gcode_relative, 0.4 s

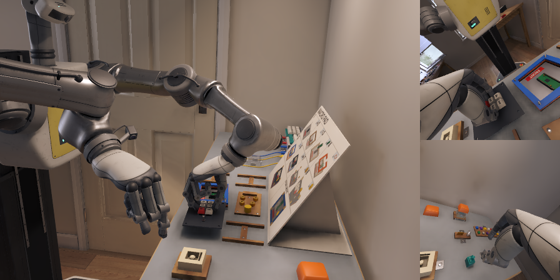R 531 -432 163, 31 -12 -94, 77 -55 32, 19, tips 15 26 134, 16 76 136, 7 47 80, -11 44 71. L 571 -141 59, 0 0 -100, 100 4 0, 29, tips 15 -29 134, 26 -74 135, 7 -74 136, -11 -46 60. Base. Camera 708 -917 481, -16 94 -30, 98 18 2

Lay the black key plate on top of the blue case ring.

T1 G91 G1 X-0.1 Y0.5 Z0.2 A0.0 B0.0 C0.0 S19.2
T2 G91 G1 X-12.8 Y83.3 Z25.2 A0.3 B0.0 C2.4 S13.8
